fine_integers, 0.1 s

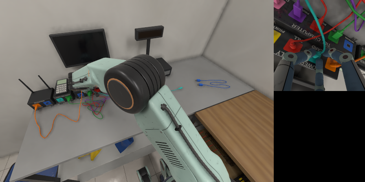R 650 299 112, 70 0 -71, 0 100 -1, 18, tips 0 -18 147, 14 8 147, -15 8 146. Base. Head -21 47. Camera 57 182 603, 64 -24 -73, -35 -94 0
64977,29941,11154,-30,23649,-80,1765,0,-1768,14659,1368,796,14694,-1477,836,14644,0,0,0,-3603,8199

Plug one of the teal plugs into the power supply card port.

64982,29973,11155,-33,23648,-78,1300,0,-1979,14638,867,495,14693,-1075,635,14642,0,3,1,-3596,8199
